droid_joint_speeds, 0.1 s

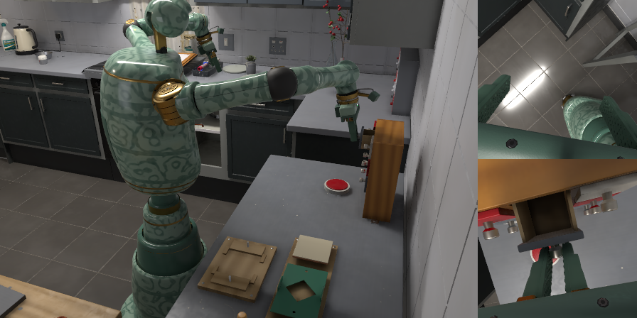R joints 113 32 -117 67 -110 91 -137, 623 -296 246, 20 -15 -97, -59 -80 0, 14. L joints 54 113 -33 129 131 -90 52, 330 439 327, 34 -1 -94, -1 -100 1, 110. Torso joints 385. Base. Camera -78 -1383 807, 24 86 -46, 96 -28 -2

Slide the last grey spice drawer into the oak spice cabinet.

[-0.13, -0.20, 0.01, -0.61, 0.11, 0.01, -0.39, 1.00, 0.01, 0.01, -0.02, 0.00, 0.00, 0.01, -0.02, 0.00, 0.000, 0.000, 0.000, 0.00]
